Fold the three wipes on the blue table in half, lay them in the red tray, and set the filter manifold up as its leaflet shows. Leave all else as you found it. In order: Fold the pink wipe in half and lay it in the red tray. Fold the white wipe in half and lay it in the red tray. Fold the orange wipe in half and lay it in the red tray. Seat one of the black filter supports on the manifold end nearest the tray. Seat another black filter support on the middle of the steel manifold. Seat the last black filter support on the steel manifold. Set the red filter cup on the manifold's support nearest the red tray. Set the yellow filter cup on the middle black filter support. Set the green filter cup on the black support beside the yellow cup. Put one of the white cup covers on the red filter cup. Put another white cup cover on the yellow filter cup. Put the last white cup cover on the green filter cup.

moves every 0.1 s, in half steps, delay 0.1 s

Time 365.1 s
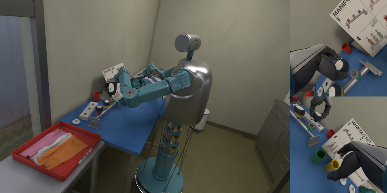C524 R506638601495600501401495516075t515502624i521592625m504592625e575618650 L459641557498600501589502454043t515485625i521427625m504428625e501607475

L521506498
L517506500
L510504500
hold
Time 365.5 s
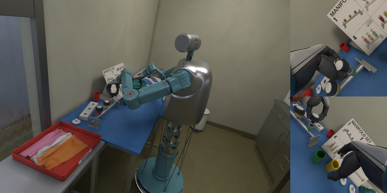C524 R506638601495600501401495516075t515502624i521592625m504592625e575618650 L464642556498600501589502454043t515485625i521427625m504428625e502609474

hold
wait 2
L499502502
L499504502
L502506501
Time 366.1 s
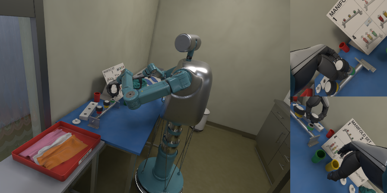C524 R506638601495600501401495516075t515502624i521592625m504592625e575618650 L463642556498600501589502454043t515485625i521427625m504428625e502609474

L502508501
L500508500
L500510500
L500510500
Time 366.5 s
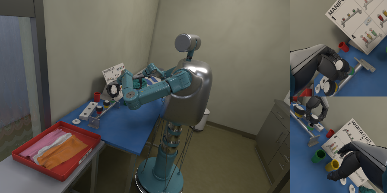C524 R506638601495600501401495516075t515502624i521592625m504592625e575618650 L464644556498600501589502454043t515485625i521427625m504428625e503610474

L500512500
L500512500t502480497i499513497
L500512500
L500512500
